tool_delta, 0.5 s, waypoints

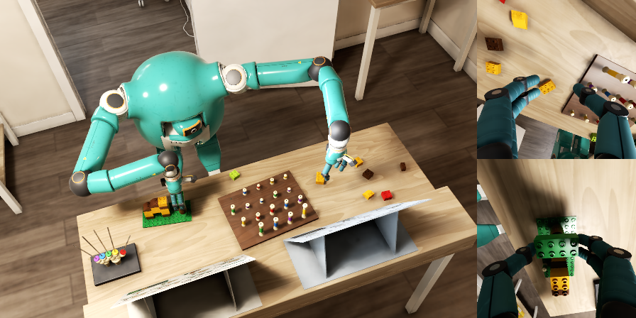R -320 1509 977, 0 100 -1, 13 -1 -99, 57, tips 0 -37 145, 12 37 146, -12 38 146. L 264 1454 1037, 0 100 -1, -72 0 -70, 52, tips 0 35 146, 12 -34 147, -12 -34 147. Base. Camera 2362, -5 79 61, 100 6 0

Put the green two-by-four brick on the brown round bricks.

R499501510501500502485t500528492i500476495m500477495 L500500500500500500501t500500500i500500500m500500500 B500500500
